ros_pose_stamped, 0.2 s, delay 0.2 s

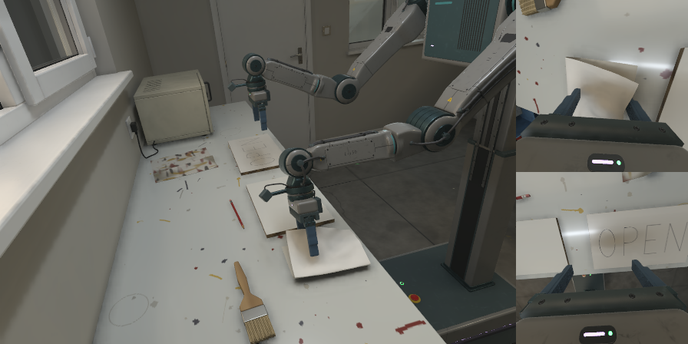R 724 -241 184, 0 0 -100, 0 -100 0, 110. L 745 297 30, 2 36 -93, -5 -93 -36, 80. Camera 949 892 565, -15 -88 -45, -97 22 -11
right_pose: {position: {x: 0.7242, y: -0.2405, z: 0.1843}, orientation: {x: 1.000, y: 0.000, z: 0.000, w: 0.000}}
right_gripper: {position: 0.1100}
left_pose: {position: {x: 0.7452, y: 0.2971, z: 0.0302}, orientation: {x: -0.983, y: 0.024, z: -0.005, w: 0.184}}
left_gripper: {position: 0.0795}

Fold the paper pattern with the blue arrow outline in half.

right_pose: {position: {x: 0.7253, y: -0.2405, z: 0.1836}, orientation: {x: 1.000, y: 0.000, z: 0.001, w: 0.001}}
left_pose: {position: {x: 0.7442, y: 0.2903, z: 0.0334}, orientation: {x: -0.953, y: 0.027, z: -0.009, w: 0.302}}
left_gripper: {position: 0.0800}
